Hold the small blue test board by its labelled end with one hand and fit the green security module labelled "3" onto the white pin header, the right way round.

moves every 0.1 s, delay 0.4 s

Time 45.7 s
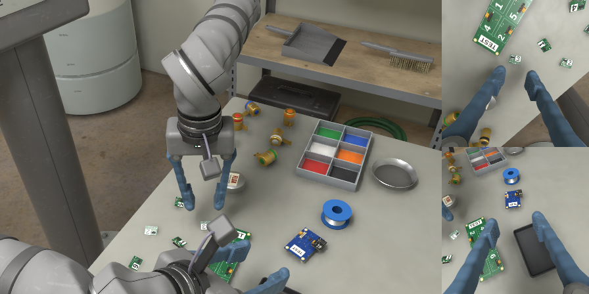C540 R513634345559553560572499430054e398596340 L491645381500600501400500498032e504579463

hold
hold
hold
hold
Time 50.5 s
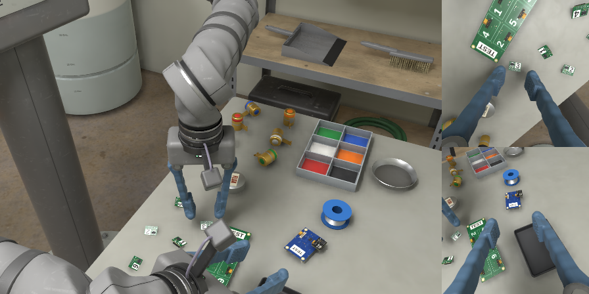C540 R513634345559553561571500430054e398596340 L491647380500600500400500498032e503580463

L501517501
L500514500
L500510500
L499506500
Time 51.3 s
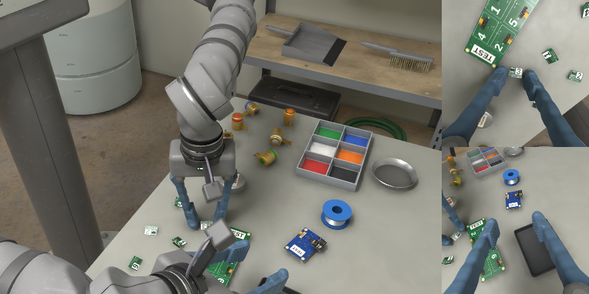C540 R513634345559553561571500430054e398596340 L491654381500600500400500498028e502584463

L497500497
L500500495
L502500493
L503501492
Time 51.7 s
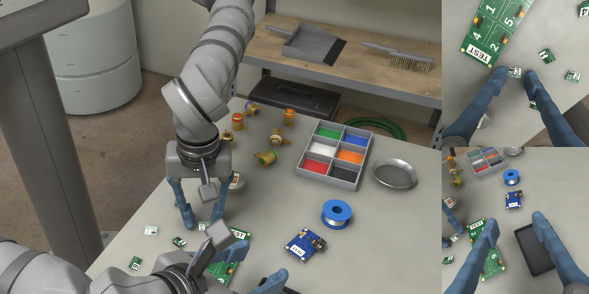C540 R513634345559553561571500430054e398596340 L490654380500600500400500498028e502584463

L502501492
hold
L500502496
hold
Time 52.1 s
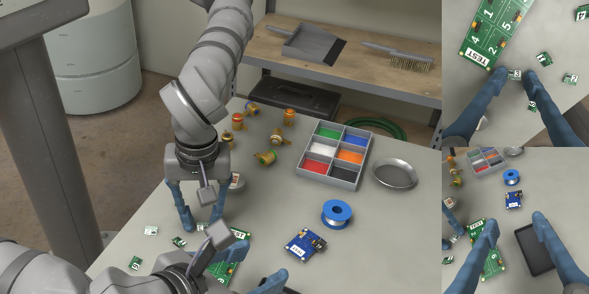C540 R513634345559553561571500430054e398596340 L490654379500600500400500498028e501584461

hold
hold
hold
hold
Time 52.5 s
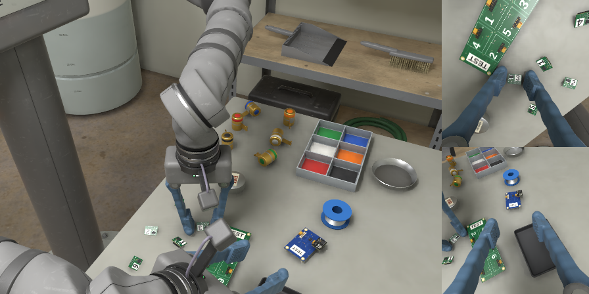C540 R513634345559553561571500430054e398596340 L490654377500600500400500498028e500584460

L501500499499495500500
L501499498499492500500
L501500498500492500500e500497499
L501501499e501494498
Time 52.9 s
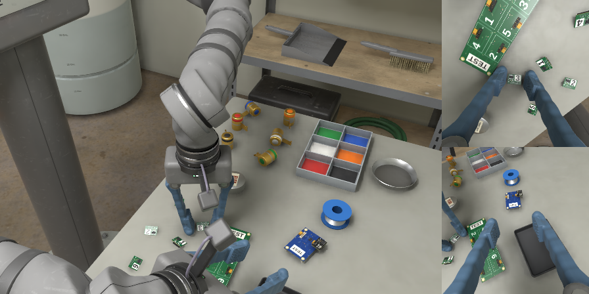C540 R513634345559553561571500430054e398596340 L490654377500600500400500498028e500584460

hold
L500502500500499500500
hold
hold
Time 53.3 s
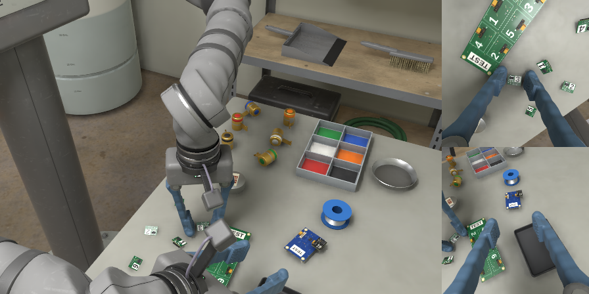C540 R512634345559553561571500430054e398596340 L490654377500600500400500491028e500583459

hold
hold
hold
hold
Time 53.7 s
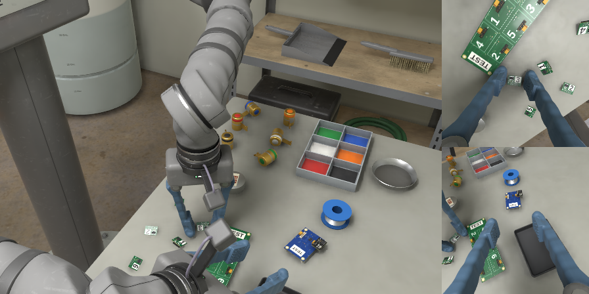C540 R513634345559553561571500430054e398596340 L490654377500600500401500490028e500583459

hold
hold
hold
hold
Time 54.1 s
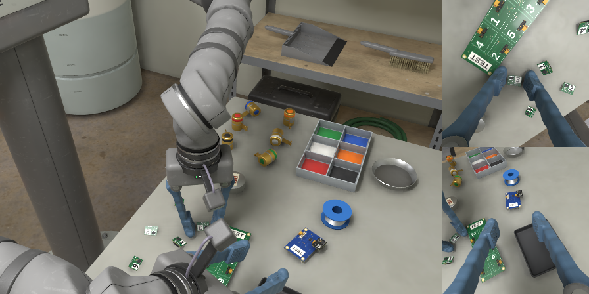C540 R513634345559553561571500430054e398596340 L490654377500600500401500490028e500583459

L500502500500500500497
hold
L500502500500500500497
L500502500500500500497
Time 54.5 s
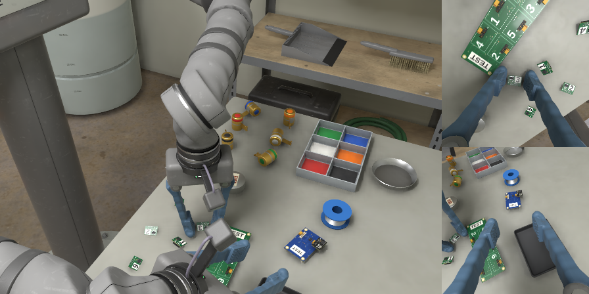C540 R513634345559553561571500430054e398596340 L490654377500600500401500490028e500583459

hold
hold
L500501500500500500496
hold
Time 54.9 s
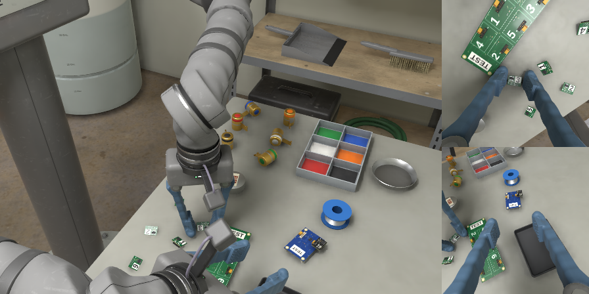C540 R513634345559553561571500430054e398596340 L490654377500600500401500490025e500583459

L500501500
hold
L500501500500500500490
L500501500500500500490
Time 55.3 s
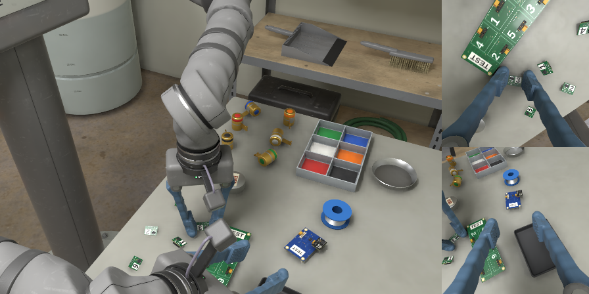C540 R513634345559553561571500430054e398596340 L490654377500600500401500490022e500583459

L500501500500500500490
L500501500500500500490
R502500502 L501498500500500500490
R506501506 L502493501
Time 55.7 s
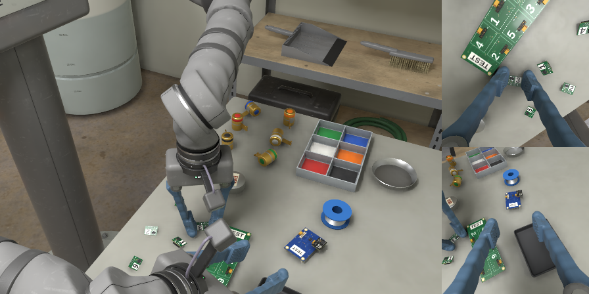C540 R512634345559553561571500430054e398596340 L490654377500600500401500490020e500583459

R513503514 L504483501500499500500
R522506525 L507471502499498499500
R529510534 L514464503498495498500
R533513539 L525464505496488496500
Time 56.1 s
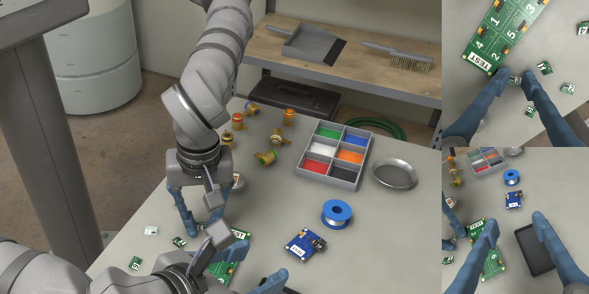C540 R513634345559553561571500430054e398596340 L490654377500600500401500490020e501582459

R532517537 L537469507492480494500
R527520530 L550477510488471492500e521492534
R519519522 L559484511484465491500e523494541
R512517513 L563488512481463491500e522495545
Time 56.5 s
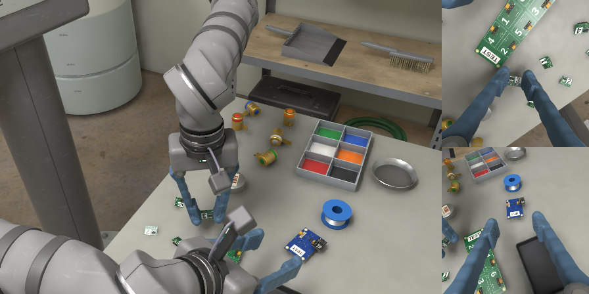C540 R521637355559553561572500430054e405598345 L494644378502600498401502485020e504577462

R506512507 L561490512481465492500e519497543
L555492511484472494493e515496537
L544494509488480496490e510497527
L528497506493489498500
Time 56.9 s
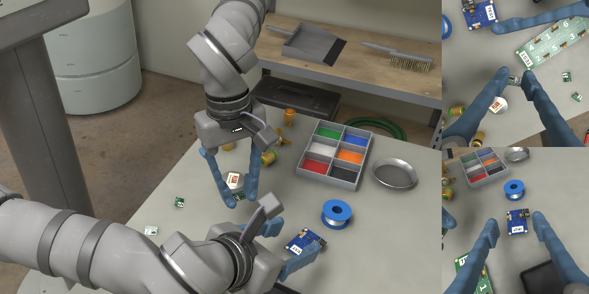C540 R528643363559553561572500430054e411599351 L511638381514598486413506451014e511574473

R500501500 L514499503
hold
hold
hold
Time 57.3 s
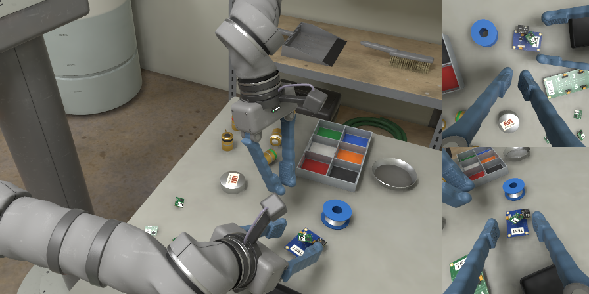C540 R529645364559553561571500430054e412599352 L526636384524594476429501430005e514573483

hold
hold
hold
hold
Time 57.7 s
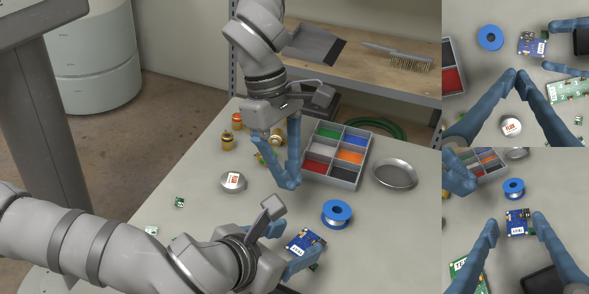C540 R529645364559553561571500430054e412599352 L528636385525594476429500429000e515574484

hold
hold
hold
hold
